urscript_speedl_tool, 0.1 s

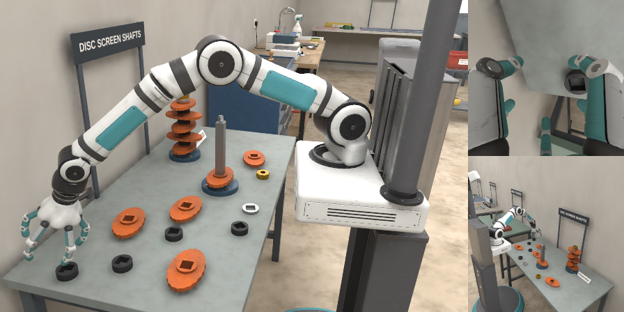R -456 620 816, -38 92 4, 21 13 -97, 119, tips 0 -68 147, 64 -21 147, 40 54 147, -40 54 147, -64 -21 147. Base. Camera 703, 1 41 91, 100 -2 0

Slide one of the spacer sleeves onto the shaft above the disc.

speedl(in_tool([-0.041, 0.049, 0.014, -0.02, -0.04, -0.01]), a=5)
rq_move(63)
set_thumb([0.000, 0.000, 0.000])
set_index([0.000, 0.000, 0.000])
set_middle([0.000, 0.000, 0.000])
set_ring([0.000, 0.000, 0.000])
set_little([0.000, 0.000, 0.000])
set_base([0.000, 0.000, 0.00])
